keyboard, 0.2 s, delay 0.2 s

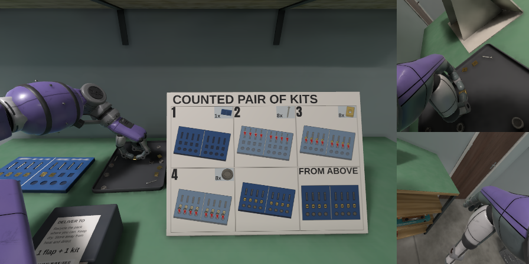R 424 130 -230, 12 98 12, 69 -17 70, 96, tips 15 -12 123, 21 106 124, 4 106 125, -13 107 122. L -197 345 496, 3 100 0, -100 3 3, 1, tips 18 -34 107, 19 -55 108, 7 -44 65, -10 -42 58. Base. Head 45 27. Camera 369, 0 45 89, 100 0 0

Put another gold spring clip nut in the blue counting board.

L> a16 r9 w13 q10 x1
